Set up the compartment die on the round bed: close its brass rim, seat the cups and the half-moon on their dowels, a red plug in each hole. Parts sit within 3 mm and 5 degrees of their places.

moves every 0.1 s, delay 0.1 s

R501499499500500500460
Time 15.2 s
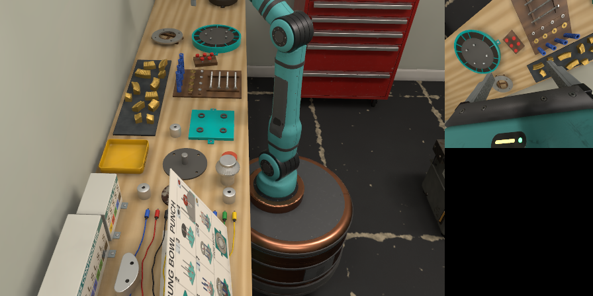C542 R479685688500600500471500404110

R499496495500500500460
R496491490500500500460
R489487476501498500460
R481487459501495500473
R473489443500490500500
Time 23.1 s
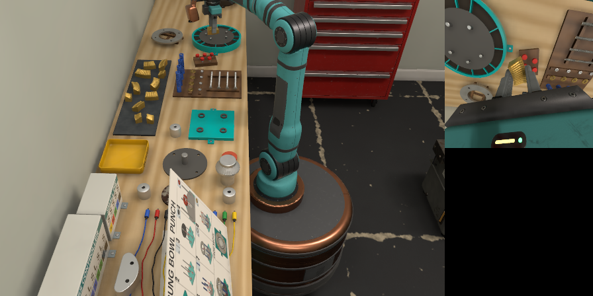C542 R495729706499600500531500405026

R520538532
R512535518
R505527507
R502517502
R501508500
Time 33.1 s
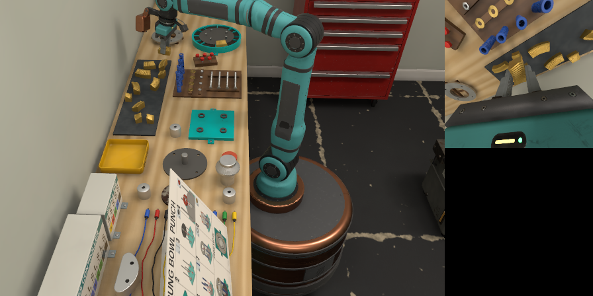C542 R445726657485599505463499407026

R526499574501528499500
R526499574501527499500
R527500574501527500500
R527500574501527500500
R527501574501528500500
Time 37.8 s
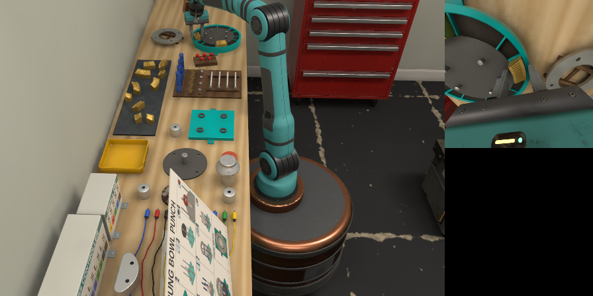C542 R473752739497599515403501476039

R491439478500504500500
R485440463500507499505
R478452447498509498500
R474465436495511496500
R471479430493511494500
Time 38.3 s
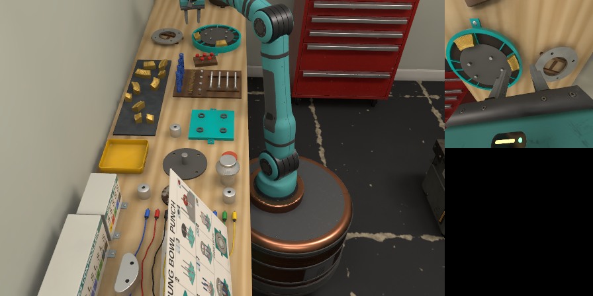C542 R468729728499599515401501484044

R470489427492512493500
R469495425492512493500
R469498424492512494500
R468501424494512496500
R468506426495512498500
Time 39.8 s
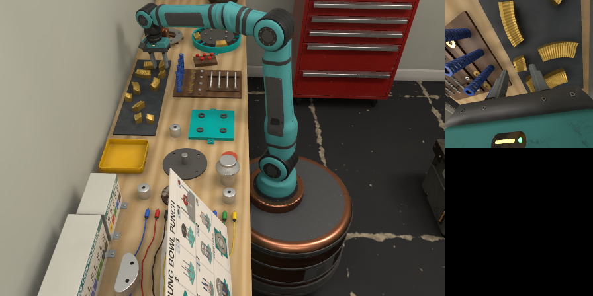C542 R438749658513599497403513522044

hold
R501499499
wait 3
R501503499501500501500
R501508499
R502514499501499500500
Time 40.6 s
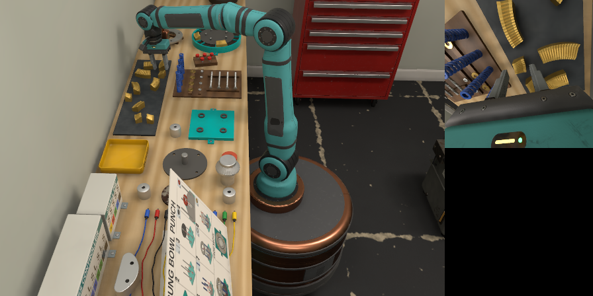C542 R438751658512599497403512522044

R501517500
R501515500
R501511500
hold
hold
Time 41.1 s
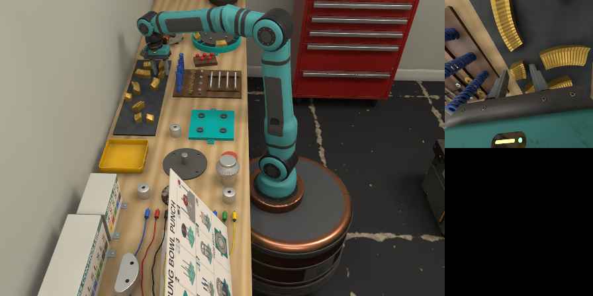C542 R438757658512599498403512521044

hold
R500499499500500501460
R500499499500500501460
R501499499500500500460
hold
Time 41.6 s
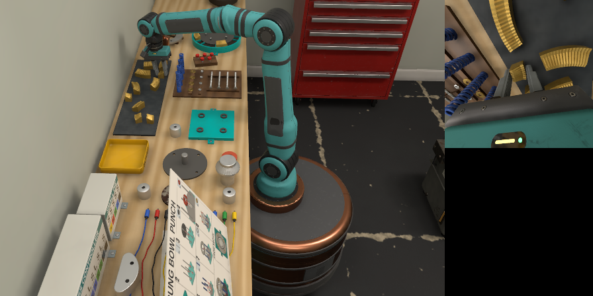C542 R438758658511599498403512521026

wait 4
R501499500
hold
hold
R501492500
R501484500
R502472502
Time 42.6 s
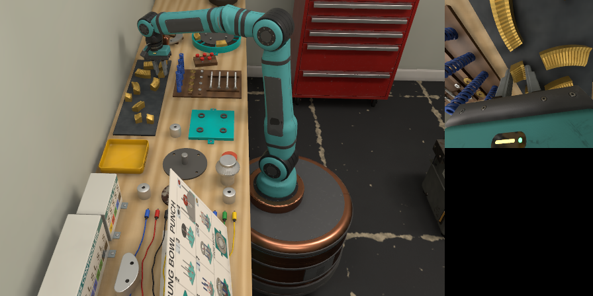C542 R438757659512599498403512521026

R505464508
R512465526500502501500
R519471544500504501500
R524481558500507502500
R527488565501509502500
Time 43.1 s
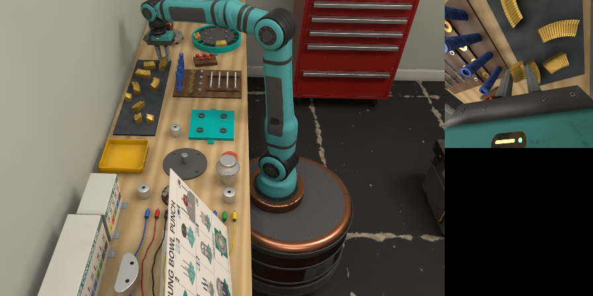C542 R443744669511599497404511524026

R528493568502511503500
R528495569502512504500
R528497569503512504500
R528499569503512504500
R528499569503512504500
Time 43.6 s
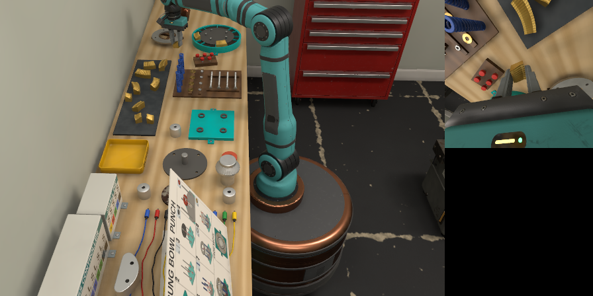C542 R454742699505600497409505540026

R528499569503512504500
R529499569502512503500
R529499568502513502500
R529500568501512501500
R528500568501512500500
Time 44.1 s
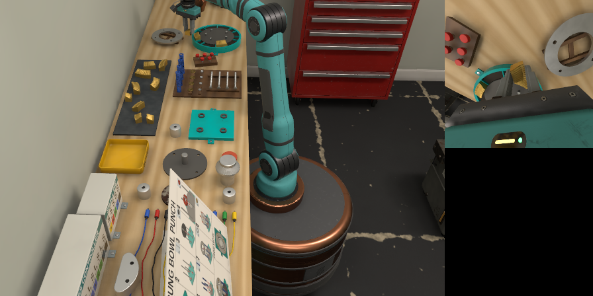C542 R466742730500600499418500557026

R527502566501509500500
R526504561501507500500
R522506549501504500500
R517507537
R510508523
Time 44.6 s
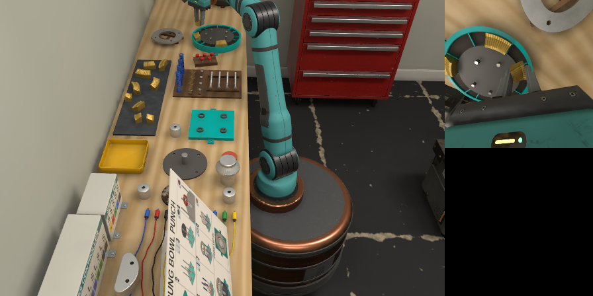C542 R477744757499600500425499566026

R505507513
R503504505
hold
hold
hold
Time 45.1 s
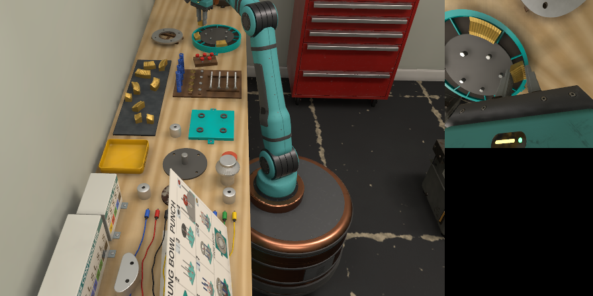C542 R479747762499600500425499566026

hold
hold
R500498498
R499497498
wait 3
R501504499500501500500
R501510499
R501514499
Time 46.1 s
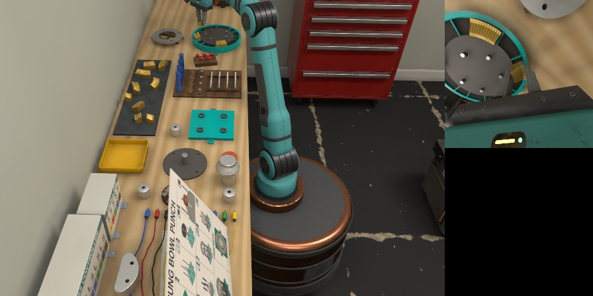C542 R478747762499600500425499566026

R501514499500500499500
R501513498
R501511499
R501506499
R501502499
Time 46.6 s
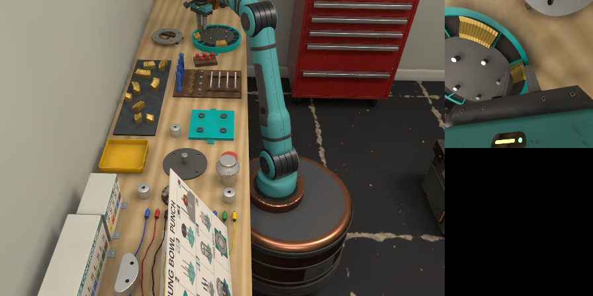C542 R478754762501600500425500566026

hold
hold
R500499499500500500513
hold
hold
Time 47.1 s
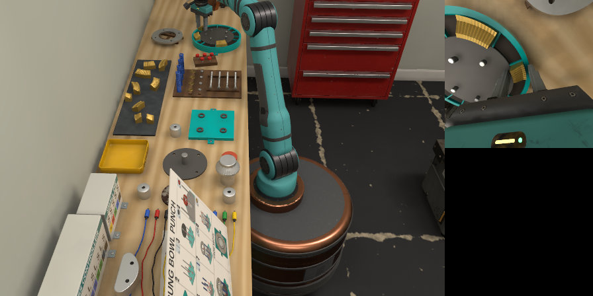C542 R478755762500600500425500566039

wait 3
R501491499
R501480498
R500461495
R497446490500499500500
R492439476500497500500
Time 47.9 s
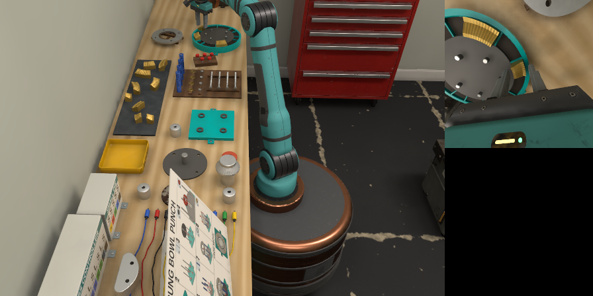C542 R478749761500600500425500566039

R486441461500495500503
R481452445500493500500
R477465434500491500500
R475480428499490500500
R473489425499489501500
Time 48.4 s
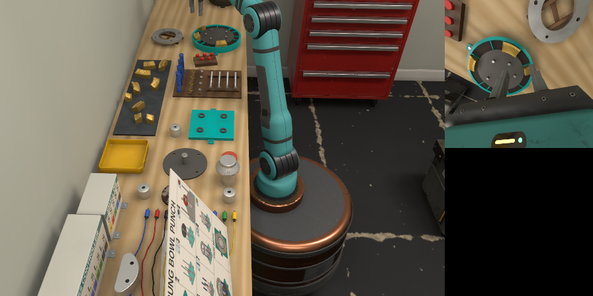C542 R472727744501600501420500560042

R473495424499489501500
R473497424500489501500
R473498424500490500500
R472499424500490500500
R472499424499489500500
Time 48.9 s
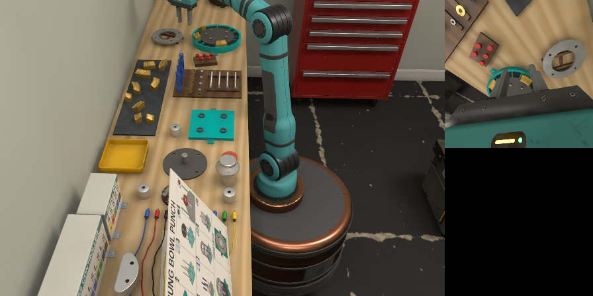C542 R460724711500600501411500546042

R472499424499489500500
R473499424499489501500
R473499424500489501500
R473501424500489501500
R472506424499489500500
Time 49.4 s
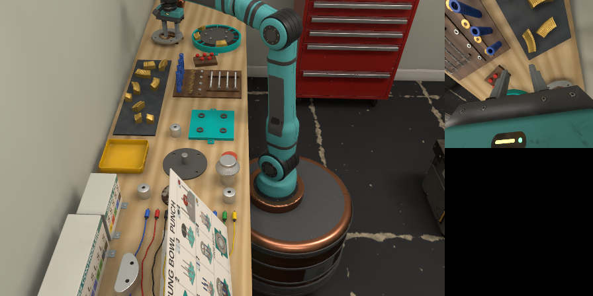C542 R448724678500600501405500531042

R473515426499490500500
R474526431499491500500
R479540441499493501500
R483550454499495501500
R489550470499497501500
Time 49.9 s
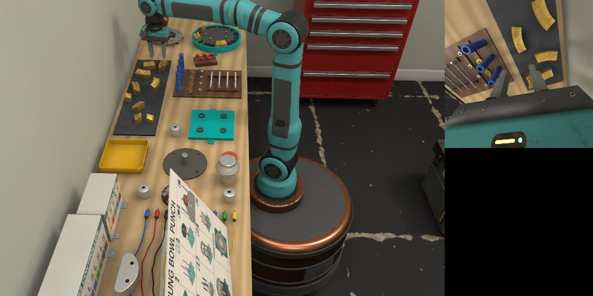C542 R437733647501600501401501517042

R494544483
R498531493
R500520497
R501510499
hold
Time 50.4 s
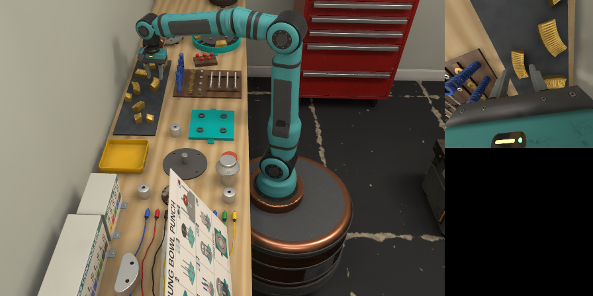C542 R434751639500600500401500514042

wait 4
R501499500
R501499501
hold
hold
hold
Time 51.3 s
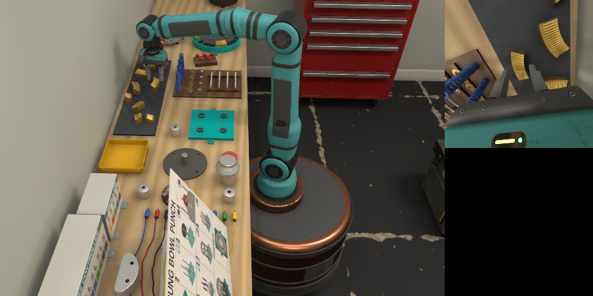C542 R434752639500600500401500514042

R501506498501499500500
R501513498
R501517498
R501515499500499500500
R501509500
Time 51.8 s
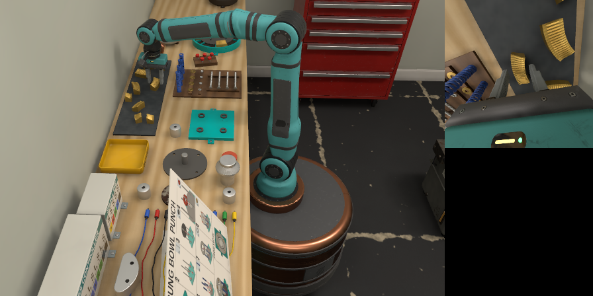C542 R434756639500600500401500513042

hold
hold
hold
R501499499500500500460
R500499499500500500460
R500499499500500500461
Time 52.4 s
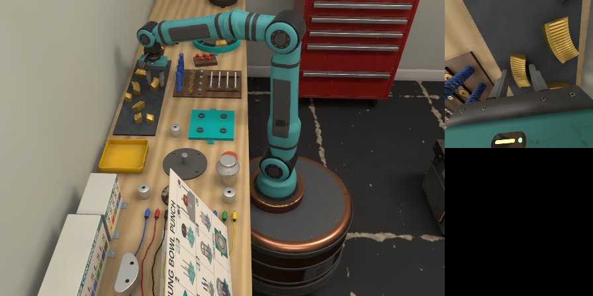C542 R434758639500600500401500512039

hold
hold
hold
R501491500
R501481500
R502463501
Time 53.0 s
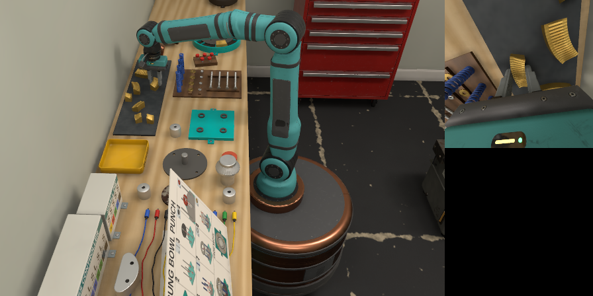C542 R434757639500600500401500512026

R504446502500501500500
R510435509500503500500
R519432518500504500500
R530440530500506500500
R539451541500508500500
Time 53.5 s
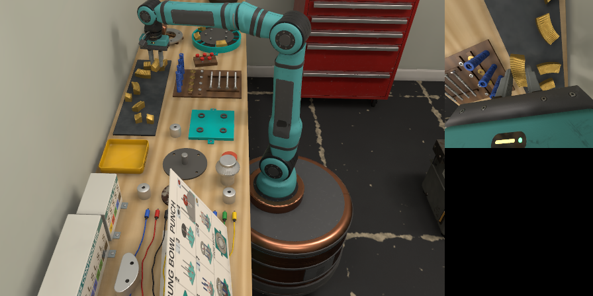C542 R438733643500600500401500516026

R546466549501510500500
R551477553501511500500
R554488555501511500500
R554495556500511500500
R555498557500511500500
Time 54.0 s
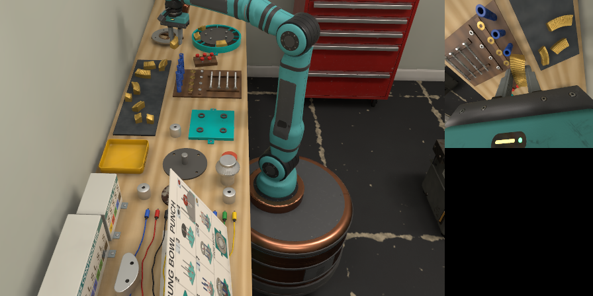C542 R458721665500600500405500531026

R555499557501511499500
R555499556501511499500
R555499556501511499500
R554499556501511499500
R555500557501511499500
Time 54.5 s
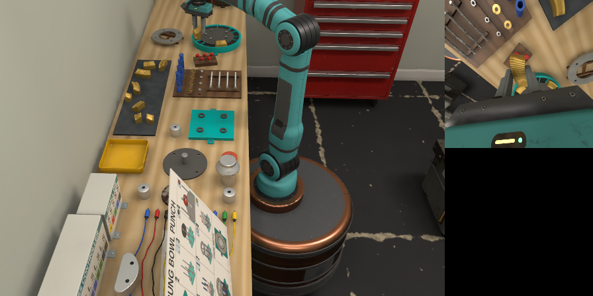C542 R482721690500600500411500546026

R555502556501511500500
R554506556500511500500
R553514554500511500500
R550523552501510499500
R543536545501508499500
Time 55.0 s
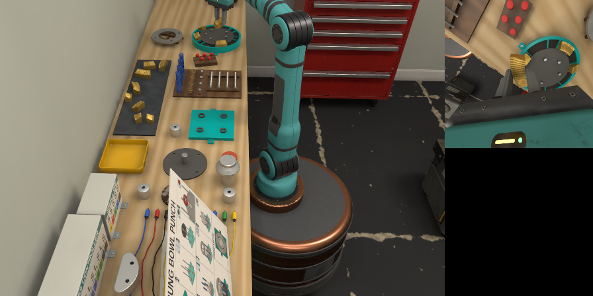C542 R505725715499600500420500560026

R535545535501505499500
R523547522500503500500
R513541512
R505529504
R502519501
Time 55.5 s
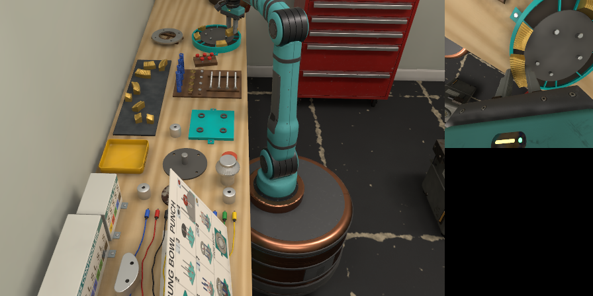C542 R516743728500600500424500565026

hold
R501502499
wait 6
R500498498
hold
hold
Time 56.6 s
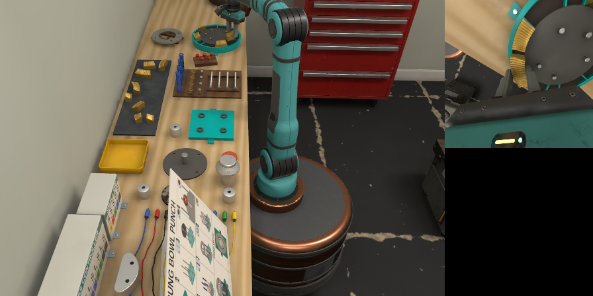C542 R516747728500600500424500565026

hold
R501503500501501500500
R501509500
R500513500
R500513500
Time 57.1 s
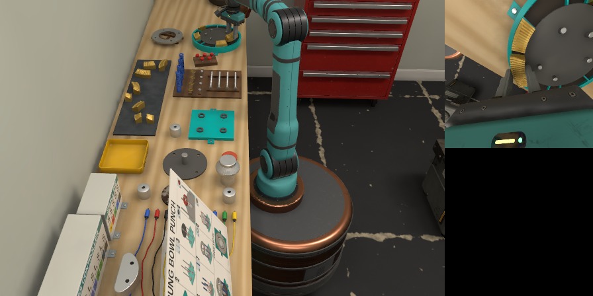C542 R516749728500600501425500566026

R500512499
R501511499
hold
R501502499
hold
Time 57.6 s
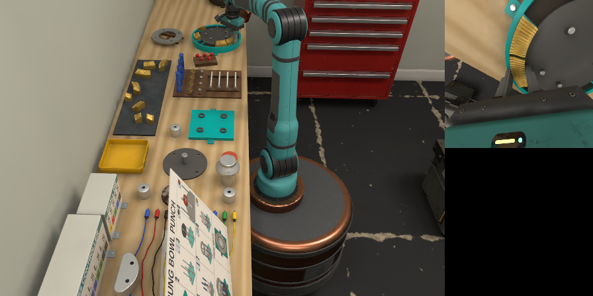C542 R516755728500600501425499566026

hold
R500499499500500500512
hold
hold
R501499499
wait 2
R501491499
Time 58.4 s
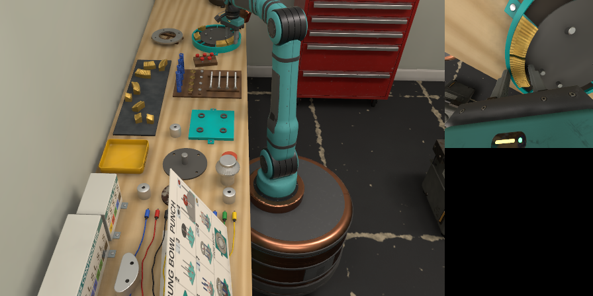C542 R516755728500600501425500566038

R500481498
R499463496
R496448491500499500500
R490439479500498500500
R482441465500496500497
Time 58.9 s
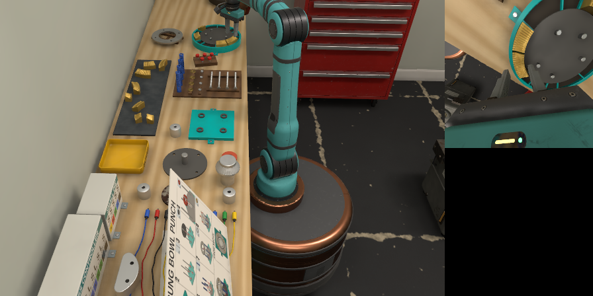C542 R515742727500600501425499566038

R474452450500494500500
R468464439500492500500
R465479433499490500500
R463489431499489500500
R463495430499488500500
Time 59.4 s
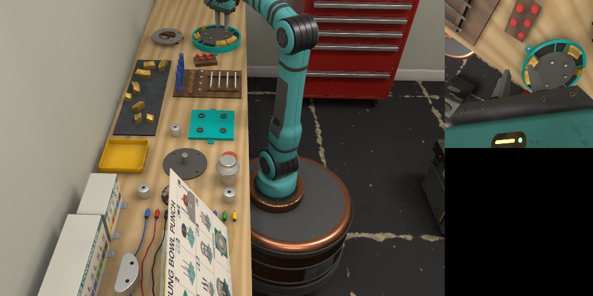C542 R503725703501600501418500557035

R463498429500488500500
R463499429500488501500
R462500429499488501500
R462500430499488501500
R462500430499488500500
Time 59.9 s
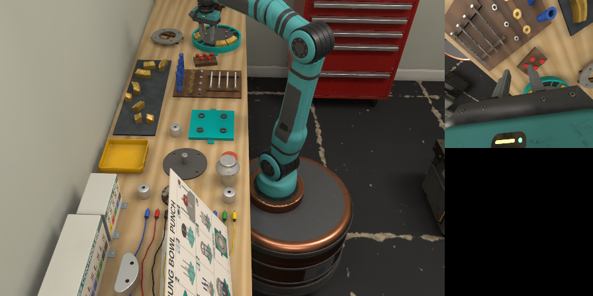C542 R486724673501600501409500541035

R462500430499488500500
R462500429499488501500
R462500429499489501500
R462500429499489501500
R462500430499488500500
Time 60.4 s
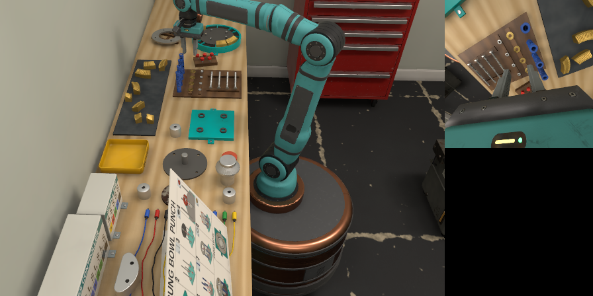C542 R470724642501600501403500525035

R462500430499488500500
R462500430499488500500
R462501429499488501500
R462503429499488501500
R462508430499489501500
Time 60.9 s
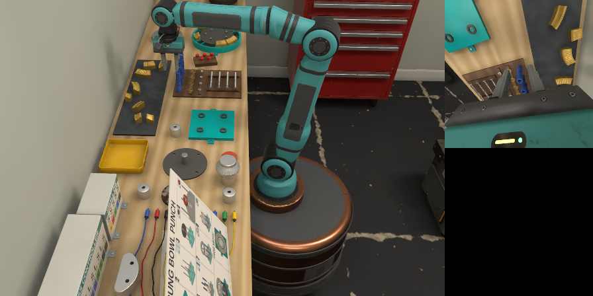C542 R453724611501600502400501506035

R463517433499490500500
R465528437499491500500
R471541446499493500500
R477551458499495501500
R486551473
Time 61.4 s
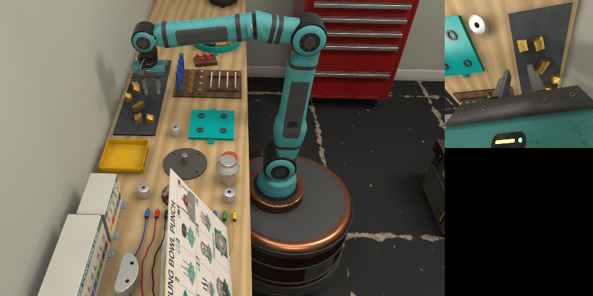C542 R439735584501600502400501493035

R492544485
R497532494
R500521498499500500500
R501511500
hold
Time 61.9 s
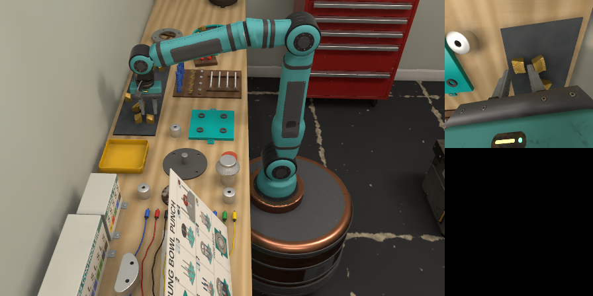C542 R436751579500600501400501491035

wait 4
R501499501
hold
hold
R501499501
hold
hold
hold
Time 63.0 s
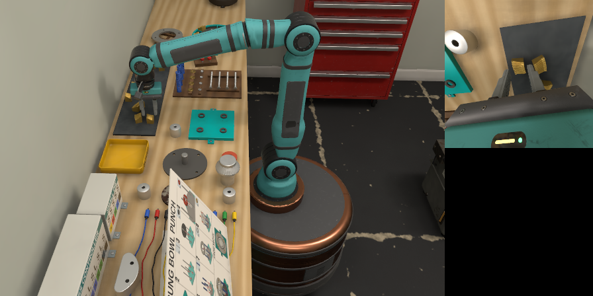C542 R436752579500600500400501491035

R501506500
R502513499500499501500
R502517499
R502515500
R501509500
hold
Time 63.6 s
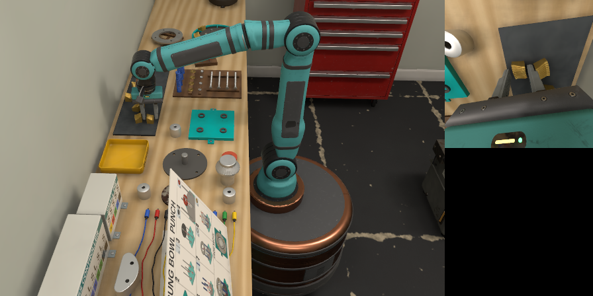C542 R436757579500600500400500490035

R501500500
hold
R501499501500500500465
hold
hold
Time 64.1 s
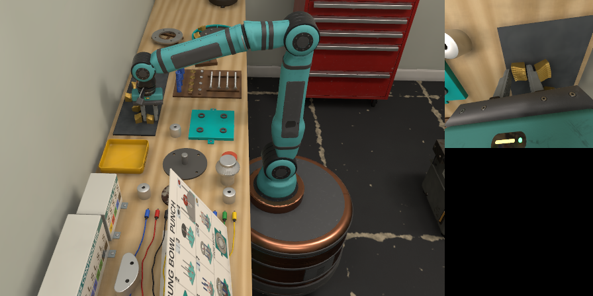C542 R436758579500600500400500490026

hold
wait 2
R501491500
R501481500
R502463501
R504448505
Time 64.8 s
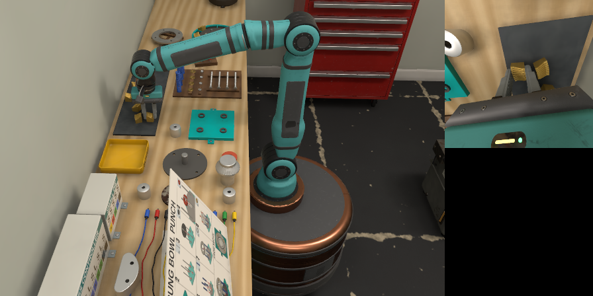C542 R436754579500600500400500490026

R509439518500499500500
R516439532500498500500
R523450548500497500500
R528463559500496500500
R531477567500495500500
